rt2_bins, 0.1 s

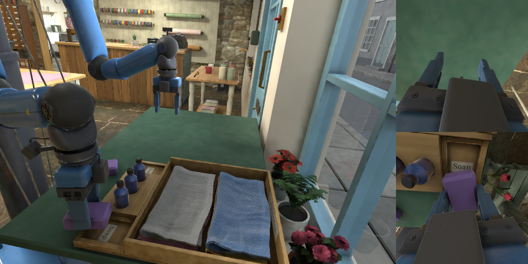R 444 -352 842, 0 0 -100, 26 -97 0, 54. L 467 130 907, 0 0 -100, -100 0 0, 66. Base. Camera 706 -673 1189, -13 91 -40, 98 17 6

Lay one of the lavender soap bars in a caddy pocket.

0 133 128 127 128 128 115 119 127 142 127 128 128 128 75 128 128 128
